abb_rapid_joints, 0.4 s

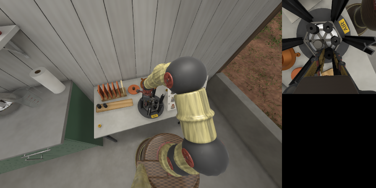R joints -19 7 40 103 -1 31 123, 470 154 109, 0 -1 -100, -97 23 0, 31. Torso joints 186. Base. Camera 46 195 924, 54 1 -84, 3 -100 0
MoveAbsJ [-19.4,6.8,39.5,103.1,-1.0,30.6,123.3], vmax, fine, tool0;
g_MoveTo 31.3;
Set_torso [185.9];
Set_base [0.0,0.0,0.0];

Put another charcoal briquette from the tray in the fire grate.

MoveAbsJ [-19.4,7.7,40.2,102.7,-1.0,29.3,123.3], vmax, fine, tool0;
g_MoveTo 25.7;
Set_base [0.1,-0.1,0.0];
